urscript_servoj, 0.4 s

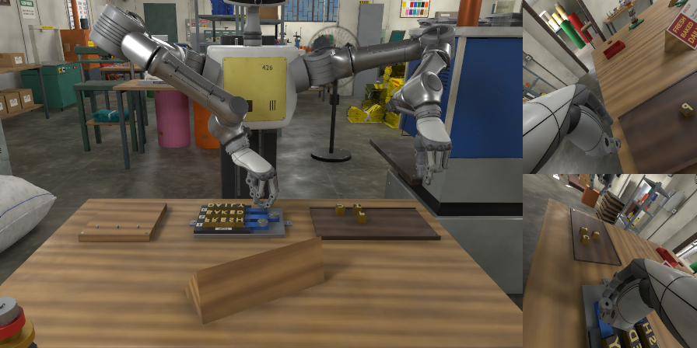R joints 102 48 -111 117 -129 32 -107, 514 -34 48, -2 2 -100, 72 69 1, 18, tips 16 33 134, 25 68 135, 7 66 136, -11 47 60. L joints 81 91 -98 126 51 -43 68, 604 372 132, 0 -1 -100, -100 9 0, 14, tips 15 -29 134, 16 -73 136, 7 -47 80, -11 -43 71. Torso joints 653. Base. Camera 1478 -184 478, -93 14 -34, 15 99 0
servoj([1.7827, 0.8314, -1.9304, 2.0376, -2.2505, 0.5571, -1.8630]) # right
rq_move(212) # right
set_thumb([0.016, 0.033, 0.134]) # right
set_index([0.025, 0.068, 0.135]) # right
set_middle([0.007, 0.066, 0.136]) # right
set_ring([-0.011, 0.047, 0.060]) # right
servoj([1.4176, 1.5925, -1.7055, 2.1960, 0.8966, -0.7496, 1.1859]) # left
rq_move(220) # left
set_thumb([0.015, -0.029, 0.134]) # left
set_index([0.016, -0.073, 0.136]) # left
set_middle([0.007, -0.047, 0.080]) # left
set_ring([-0.011, -0.043, 0.071]) # left
set_torso([0.653])
set_base([0.000, 0.000, 0.0000])

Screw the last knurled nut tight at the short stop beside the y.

servoj([1.7699, 0.8290, -1.9262, 2.0361, -2.2642, 0.5620, -1.8581]) # right
rq_move(249) # right
set_thumb([0.016, 0.050, 0.128]) # right
set_index([0.024, 0.060, 0.133]) # right
set_middle([0.006, 0.057, 0.131]) # right
set_ring([-0.011, 0.046, 0.060]) # right
set_index([0.016, -0.072, 0.136]) # left
set_ring([-0.011, -0.043, 0.072]) # left
set_base([0.000, 0.000, 0.0005])
